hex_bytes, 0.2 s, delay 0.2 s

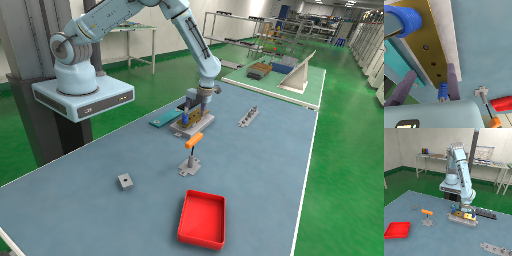R 94 408 811, 0 100 0, 85 0 -52, 66. Base. Camera 486, 7 52 85, 99 -13 0

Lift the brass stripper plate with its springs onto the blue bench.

8067EF89B80080081C158800800800
